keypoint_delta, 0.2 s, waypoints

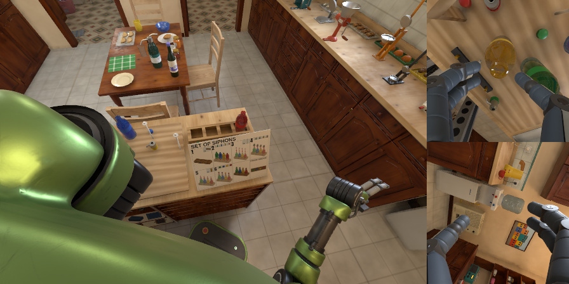R 607 634 166, 94 24 25, 12 -90 41, 80, tips 0 -49 146, 12 48 147, -12 48 147. L -636 706 403, -3 100 -5, 47 6 88, 47, tips 0 32 145, 12 -31 146, -12 -32 147. Base. Camera 934, 0 85 53, 100 0 0

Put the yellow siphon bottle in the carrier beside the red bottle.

R500500500500504498501496502t500501500i500501500m500501500 L501500499503501505499500497t500500500i500499500m500500500 B500500500
